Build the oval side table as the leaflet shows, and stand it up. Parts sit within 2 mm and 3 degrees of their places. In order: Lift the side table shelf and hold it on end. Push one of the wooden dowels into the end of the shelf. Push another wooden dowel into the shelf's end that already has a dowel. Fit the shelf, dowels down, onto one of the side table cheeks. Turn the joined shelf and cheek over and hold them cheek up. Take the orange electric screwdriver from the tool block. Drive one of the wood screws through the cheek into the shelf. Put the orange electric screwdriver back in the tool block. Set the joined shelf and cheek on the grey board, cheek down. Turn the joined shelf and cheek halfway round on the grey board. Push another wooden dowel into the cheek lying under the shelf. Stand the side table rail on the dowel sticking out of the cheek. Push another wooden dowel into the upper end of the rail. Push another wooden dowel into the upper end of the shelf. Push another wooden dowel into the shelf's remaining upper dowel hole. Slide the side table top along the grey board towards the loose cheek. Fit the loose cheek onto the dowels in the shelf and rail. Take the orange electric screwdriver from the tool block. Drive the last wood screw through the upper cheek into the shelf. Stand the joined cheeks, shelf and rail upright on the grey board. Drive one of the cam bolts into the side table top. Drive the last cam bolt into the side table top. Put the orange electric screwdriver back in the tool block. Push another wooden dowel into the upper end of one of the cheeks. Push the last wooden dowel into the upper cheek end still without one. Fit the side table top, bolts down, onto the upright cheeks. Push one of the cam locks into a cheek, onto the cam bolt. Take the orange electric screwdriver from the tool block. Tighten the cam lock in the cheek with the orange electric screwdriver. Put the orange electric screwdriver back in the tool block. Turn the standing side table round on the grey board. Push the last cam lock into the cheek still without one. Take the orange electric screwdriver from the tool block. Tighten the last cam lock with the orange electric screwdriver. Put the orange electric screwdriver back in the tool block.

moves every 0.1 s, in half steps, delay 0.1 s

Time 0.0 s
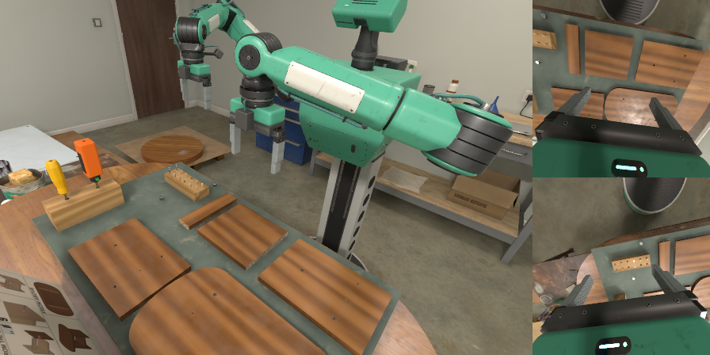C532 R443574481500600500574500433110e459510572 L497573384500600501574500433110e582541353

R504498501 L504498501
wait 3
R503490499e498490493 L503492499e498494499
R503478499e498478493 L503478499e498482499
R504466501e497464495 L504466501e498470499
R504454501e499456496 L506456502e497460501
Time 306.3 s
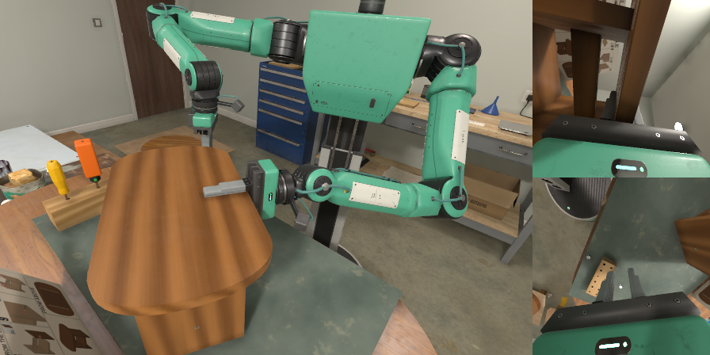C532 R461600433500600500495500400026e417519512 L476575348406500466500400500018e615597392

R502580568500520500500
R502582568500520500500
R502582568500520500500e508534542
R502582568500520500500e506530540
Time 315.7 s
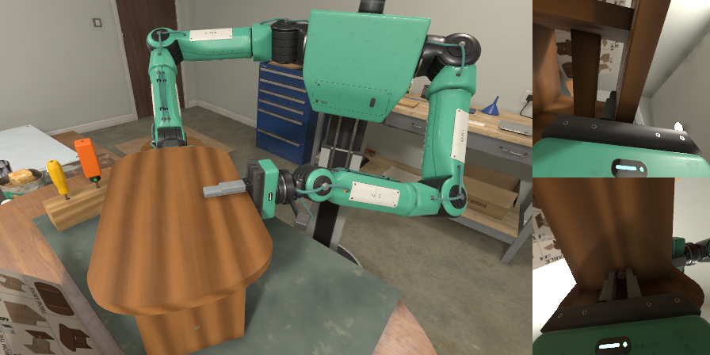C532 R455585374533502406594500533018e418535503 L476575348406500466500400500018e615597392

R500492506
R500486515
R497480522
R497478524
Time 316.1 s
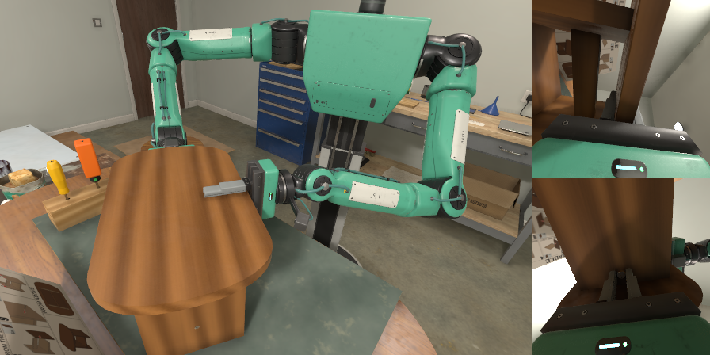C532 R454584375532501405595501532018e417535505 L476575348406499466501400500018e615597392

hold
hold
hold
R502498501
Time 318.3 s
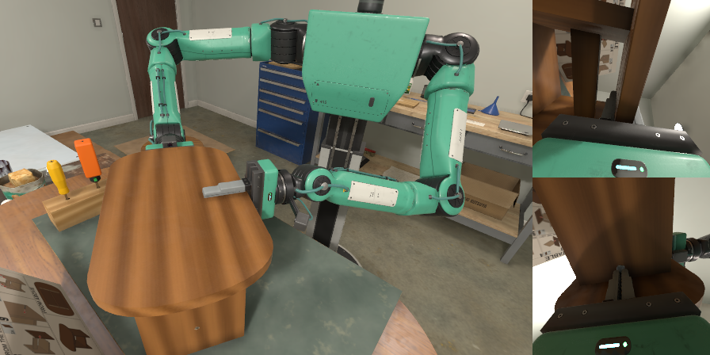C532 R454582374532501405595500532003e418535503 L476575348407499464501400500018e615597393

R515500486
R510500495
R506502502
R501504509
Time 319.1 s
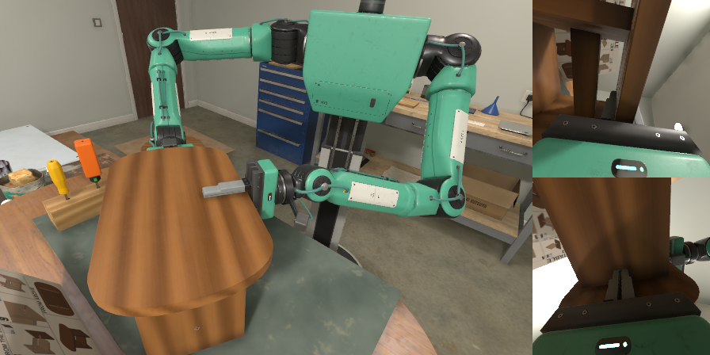C532 R454585374533502406594500533003e418535504 L476575348406500465501400500018e614597392

R509498486e500498479
R509498486
R507498483
R509498480
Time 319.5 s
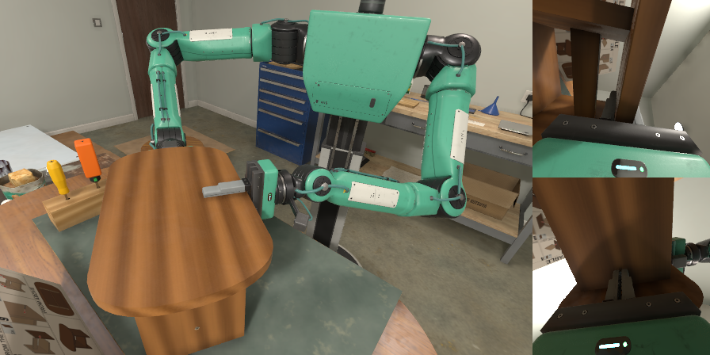C532 R454585373533502405595500533004e418535502 L476575348406499465501400500018e615597392

R509498478
hold
hold
hold
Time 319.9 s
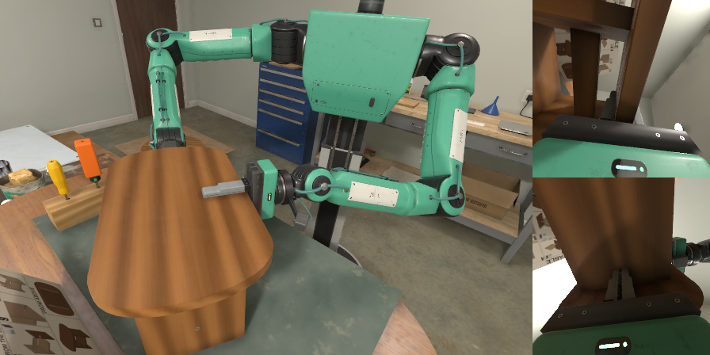C532 R454585373533501405595500533004e418536502 L475575348406499465501400500018e614597392

hold
R506498502
R496498526
R484498556
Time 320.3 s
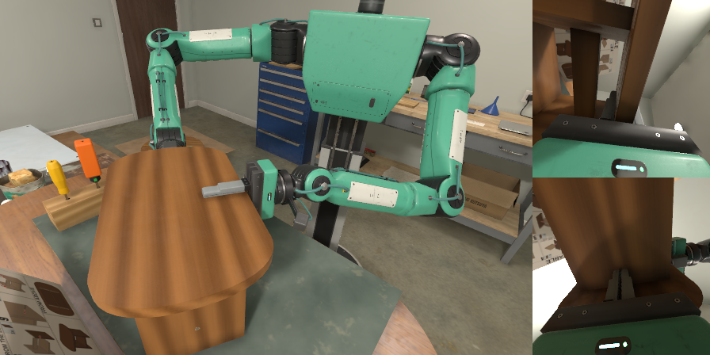C532 R454585374533502406594500533003e418535504 L475575348406499465501400500018e614597393

R474496582
R470496587501500504500
R468496582503498509500
R458496566510494526500
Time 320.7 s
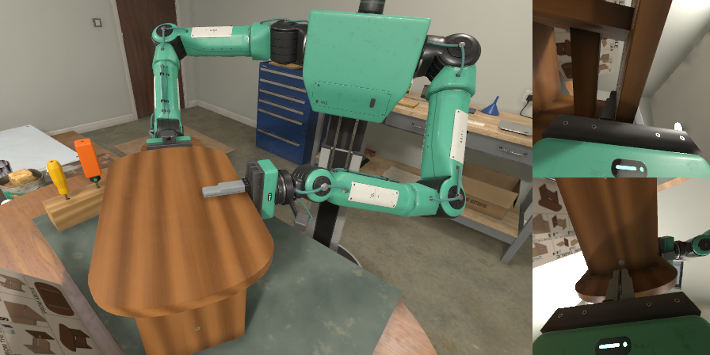C532 R447585392533504406594503533003e418531522 L476575348406499465501400500018e614597392

R449498549518490543500
R450498532518488548500
R455498523517486545500
R458498518516484541500
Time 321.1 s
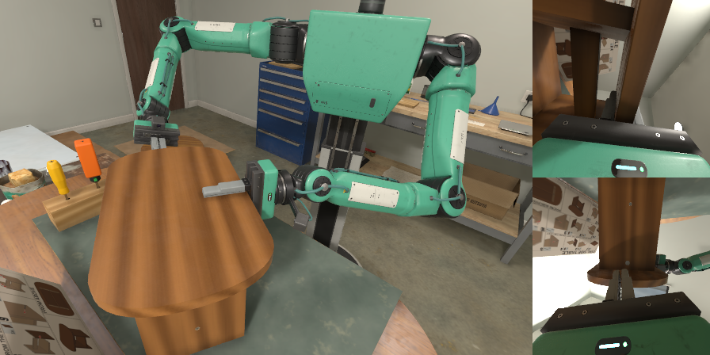C532 R435585400535527410586528542003e420527533 L476575348406499465501400500018e614597392

R463496518516486536500
R467496517515488532520
R475496513511490525500
R482496509508492519531
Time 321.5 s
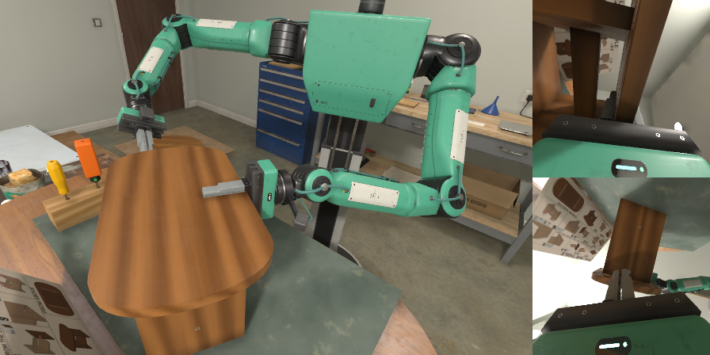C532 R426584404534545418572543554033e421525535 L475575348406499465501400500018e614597392

R482496511508492519500
R474496515511488525500
R462494519514482534500e497498495
R450490524518476542500e495496490
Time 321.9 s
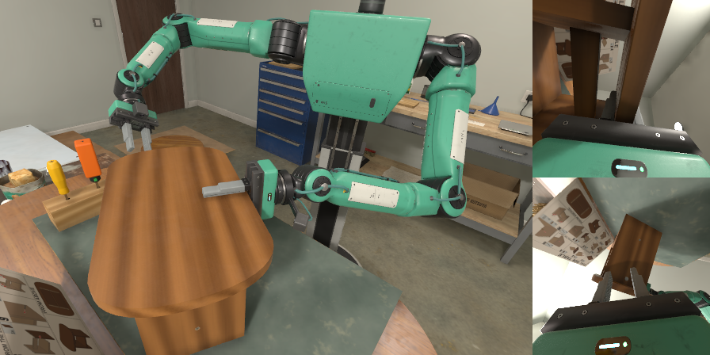C532 R419583407532560426555552566034e421525536 L475575348406499466501400500018e614597392

R441490527523470545500e493490481
R436488530527466546500e491484470
R438488531526464544500
R443488528524464537500
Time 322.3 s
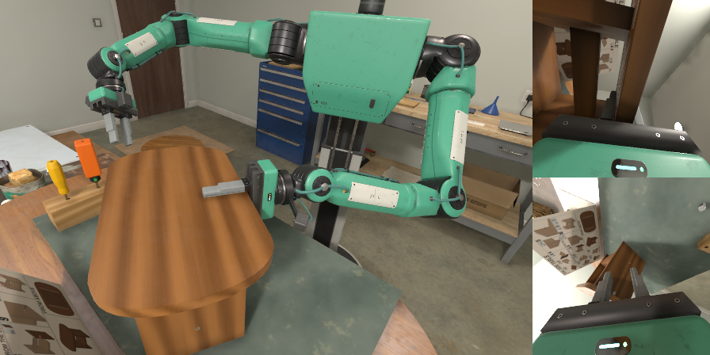C532 R404581414525581447518550585034e420522532 L475575348406499465501400500018e614597392

R457488524520470529500
R469490517515478519531
R482494511511486512500
R487496508508488509500
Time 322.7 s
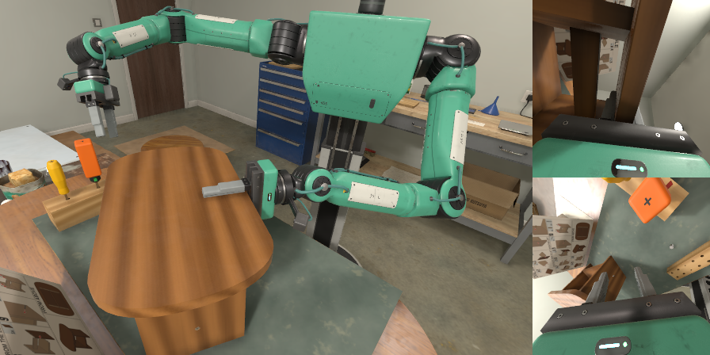C532 R398579417520589459500542591066e419520527 L475575348406499465501400500018e614597392

R482494511510484514500
R467492519515476519500
R452492525524466524500
R442500530529458528500
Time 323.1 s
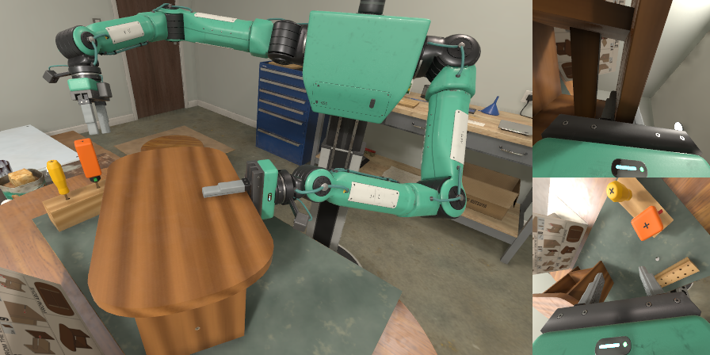C532 R390578420514595474478529593065e418517521 L475575348406499466501400500018e615597392

R438514531531456529500
R442526530530458524500
R457530522524468516500
R474528515516480509500
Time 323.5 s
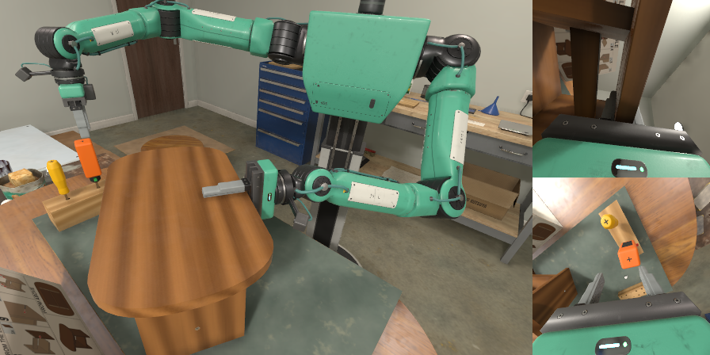C532 R377583426502600497448503585065e418515511 L475575348406499465501400500018e614597392

R489514509507490504500
hold
hold
hold
R500516500 L503516503499500508500
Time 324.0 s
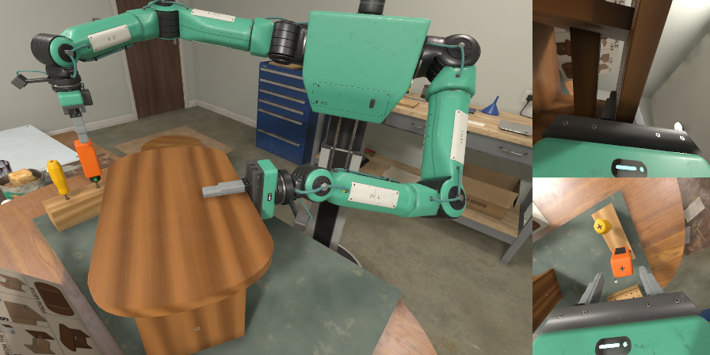C532 R376585427500600500444500583065e418515510 L475575348406499466501400500018e615597392

R496536501499502502500
R496554501
R498564499500502500500 L503516503
R500566500e500512475
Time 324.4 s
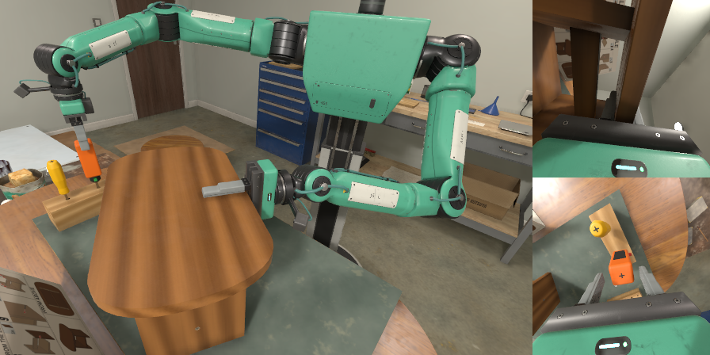C532 R375595427499600500445499583065e417518507 L475575348406499466501400500018e614597392

R502564501
R503554503
R501540503500500500460
R502520501498500499460
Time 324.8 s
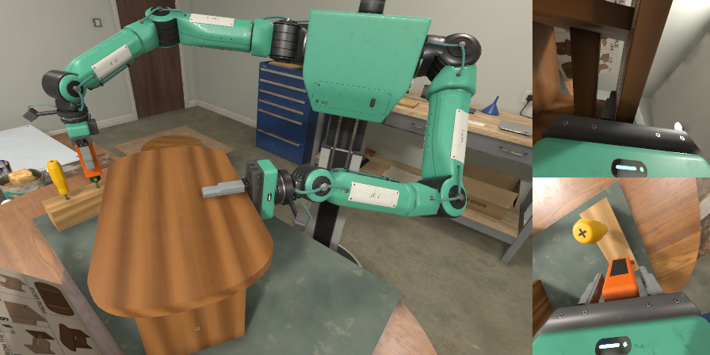C532 R374609427500600501445499584064e417521504 L475575348406499466501400500018e614597392

R503504499497500501460
R503498503499500502460
R501494503500500500490
R501474503502500501490
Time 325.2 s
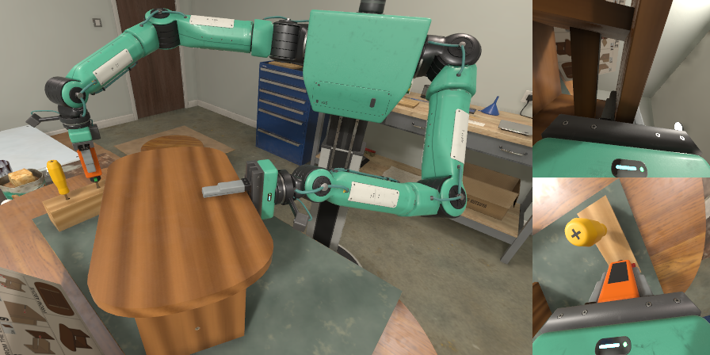C532 R374610427500600499445501584042e417521504 L475575348406499466501400500018e614597392

R502448501502500501490
R502424501
R506410502498500499500
R527416502483502495500
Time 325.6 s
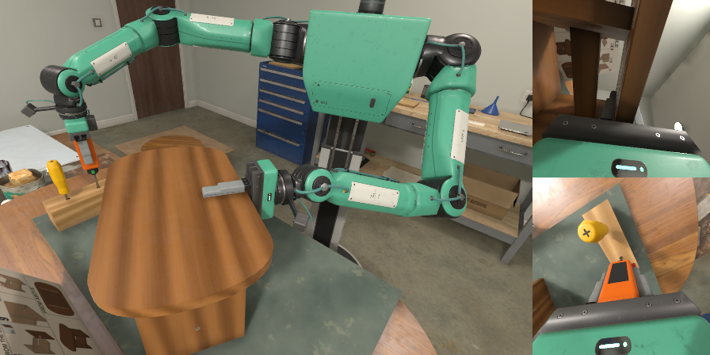C532 R374598427500600500445500584042e417518508 L475575348406499466501400500018e615597392

R551432499466504487500
R571456500452508478500
R587472498441508473500
R592484500438508472500
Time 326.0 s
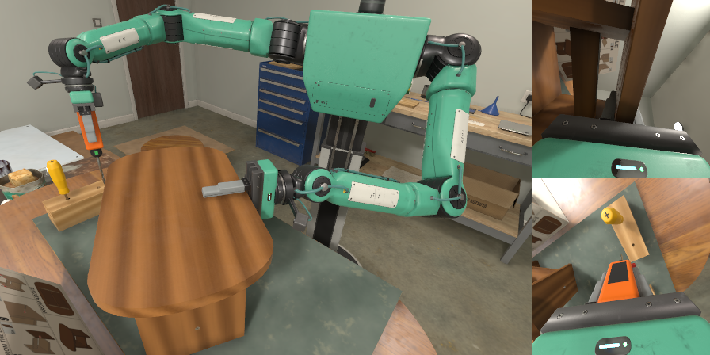C532 R388586427513593466452535580042e420522530 L475575348406499466501400500018e615597392

R594492501436508469500
R594498501434508469500
R594500503437506467500e538534579
R591500504437506467500e534538563
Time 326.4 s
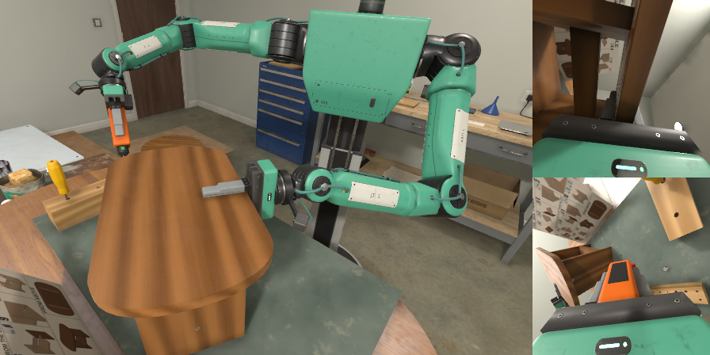C532 R409586427528562427469578554042e427530552 L475575348406499466501400500018e614597392

R585496504439506468500e532548550
R570494504450506473500e525546533
R556492501461504479500e517540518
R552492502466500481500e507524504
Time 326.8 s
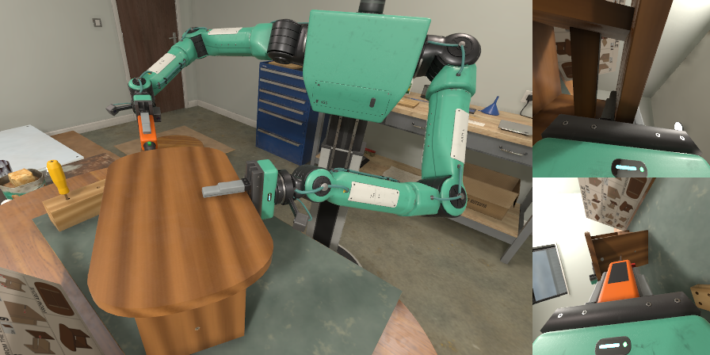C532 R424585428534524409488597521042e433540561 L475575348406499466501400500018e614596392

R548490494469500484500e486484483
R546492475475502486500e462450448
R544494455480502490500e450442419
R540496441487502494500
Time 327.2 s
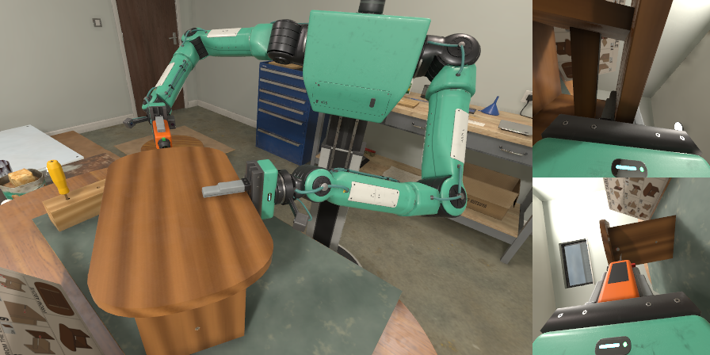C532 R433584424536504407498600504042e427532551 L475575348406499466501400500018e614596392

R532496433495502496500
R526496437e470476417
R522496450e481494441 Le494520519
R514496471e492500466
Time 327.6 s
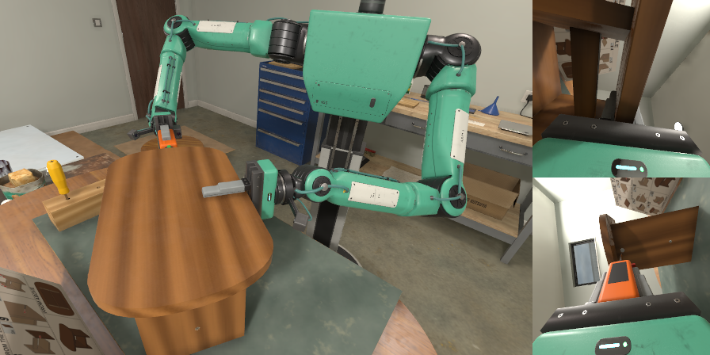C532 R440584409535500406500600500042e421527534 L475575348406499466501400500018e614597392

Re497498484
R502496501
hold
hold
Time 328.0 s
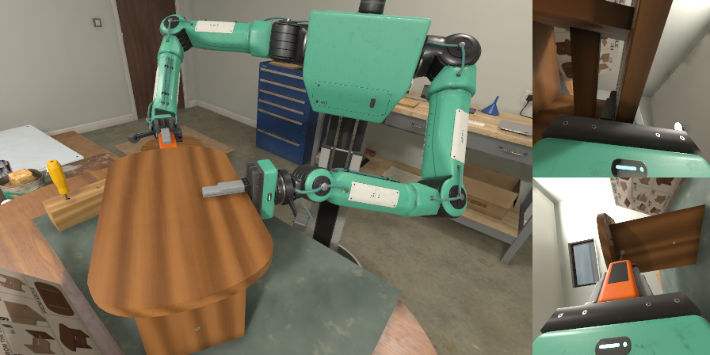C532 R441584407535500406500600500042e420527533 L475575348406499466501400500018e614597392

R503498499
R501500496502502501500
R502500492
R505498491e497504489
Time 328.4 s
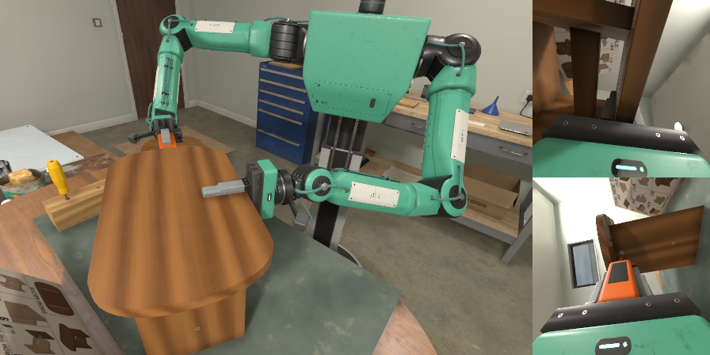C532 R441585406534501406500600501042e420527532 L475575348406499466501400500018e614597392

R506498489e497508489 Le494520519
R507498490e500506487
R507498490e498502487
R508496488e497502484
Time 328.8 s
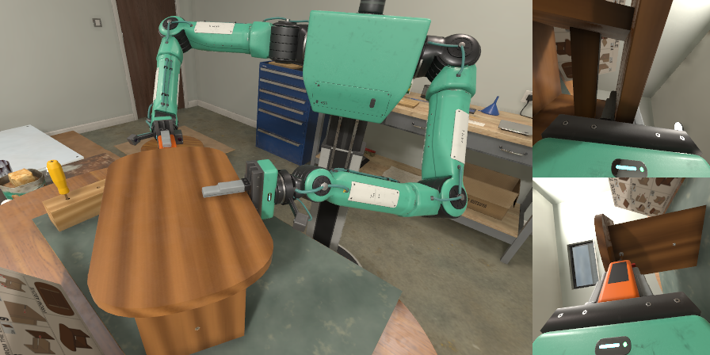C532 R441585404534501406500600501042e420528530 L475575348406499466501400500018e615596392

R509496486e497502484
R510496480e497504482
R511496478e496506480
hold
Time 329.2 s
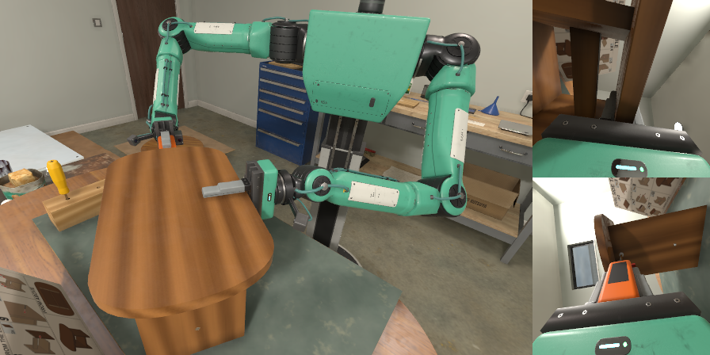C532 R441585403533500406500600500042e420529530 L475575348406499465501400500018e614597392

hold
hold
hold
hold
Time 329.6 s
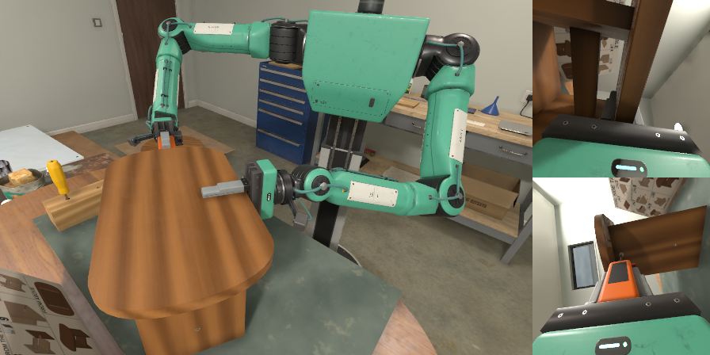C532 R441585403533500406499600500042e420529530 L475575348406500465500400500018e614597392

hold
hold
hold
R506496506 L505504506
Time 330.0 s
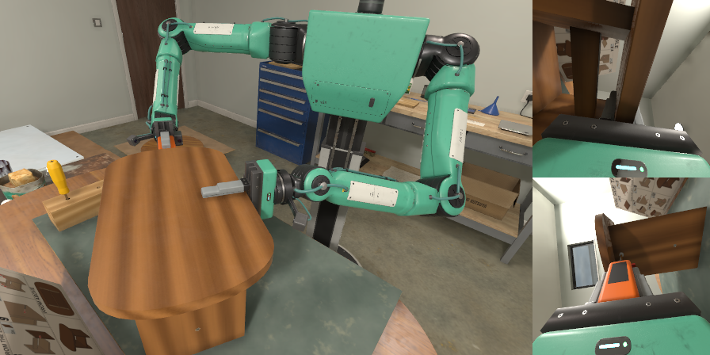C532 R441585403533500406499600500042e420529530 L475575348406500465500400500018e614597392

R497494528 L506494506
R488496557 L513486506498512508500
R476494581 L521482507498522508500
R471494585501500503500 L527482507497530510500
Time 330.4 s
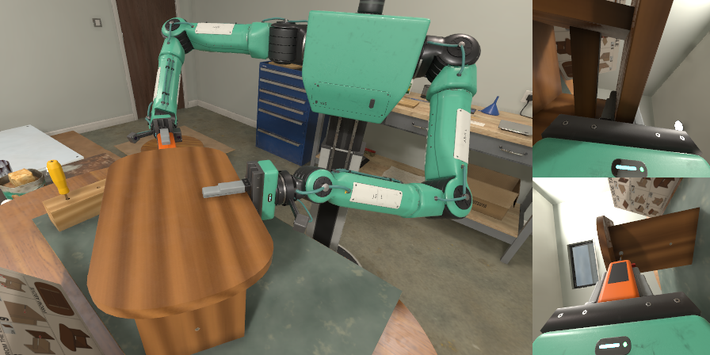C532 R437585416534501406500600501042e423529541 L477575349403500475500400500018e619591385

R466494580506498506500 L530482503497532510500
R452502558525496514500 L532484498497532510500
R436508536541496524500e515480532 L531486495498532508500e518358430
R428510515548498526500e501472503 L528486492499526508500e500382454
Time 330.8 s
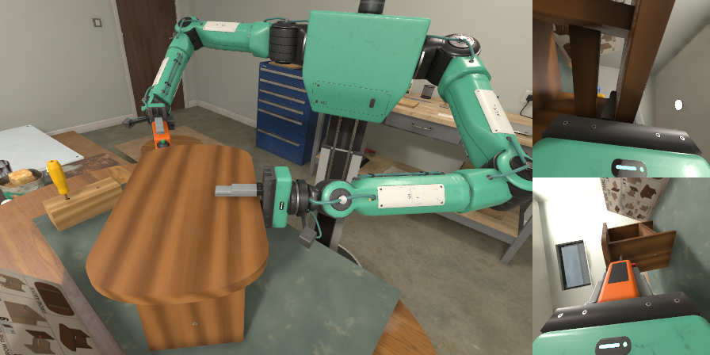C532 R426586426535521409489598518042e429526555 L482575350400500498501400500018e628561366

R432508502548498526500e491474482 L526486490499524508500e491414474
R437500494548496526500e484482470 L523488493498524508500e485440487
R436494496548496526500e480492464 L523488495499524508500e482450492
R435494500548496528500 L522488497498526506500e474460496
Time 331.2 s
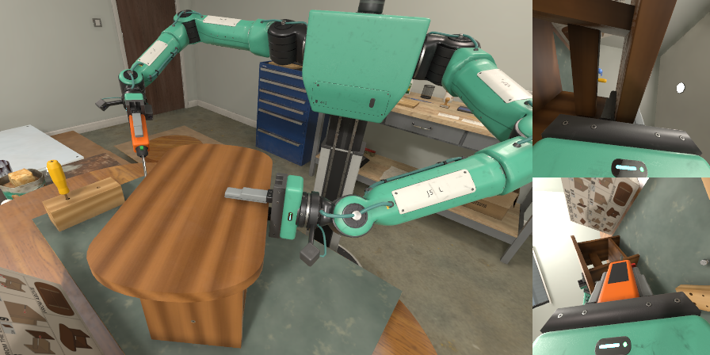C532 R409587426528563428469578555042e427522550 L487574349402499520501400500018e625542361

R429492500552494529500 L524488497498530508500e473474500
R420492500556492528500 L524490497499530508500e468486502
R415496502558494529500 L523490499500532506500e458488506
R417498503558492529500 L522490497500532506500e455496509
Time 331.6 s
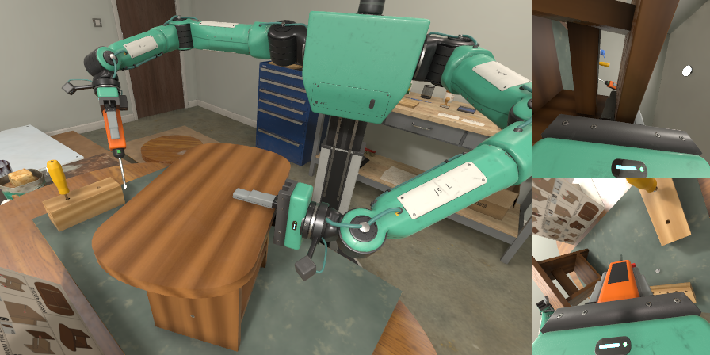C532 R391587426515591462452540578042e421528536 L491574349410499543501400500018e619536361

R424506503557490526500 L520496498500528506500e455508511
R432510502552492523500 L516502501500522506500e463522511
R449506503540494519500 L514510502e468524509
R470502501527494513500 L510518503e478526510
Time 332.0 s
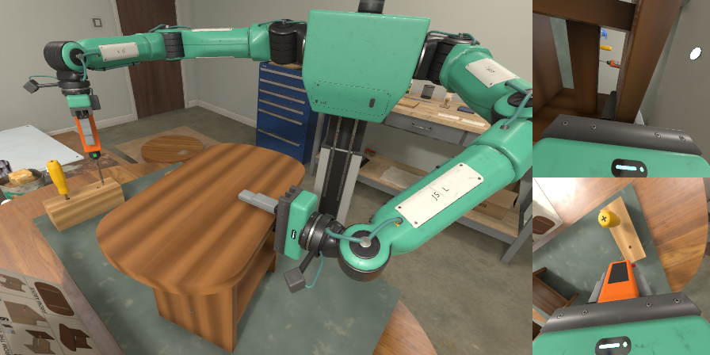C532 R377590427503600494446507584042e418535515 L492574349414499552501400500018e614535362

R487496500 L510520503500506506500e480528510
Le482528509
hold
hold
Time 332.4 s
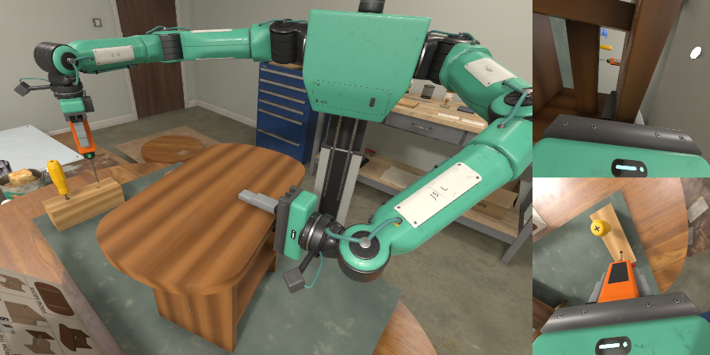C532 R375591427500600499444501583042e418535511 L492574349415499552501400500018e613536362

hold
hold
R505494497
R506494495502500501500
hold
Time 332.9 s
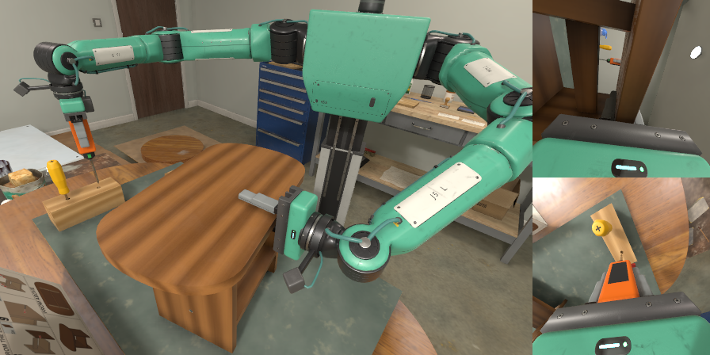C532 R376590427500600499444501583042e418535511 L492574349415499552501400500018e613536362

R503494499
hold
hold
R499498502499500502500 L508514502500504506500
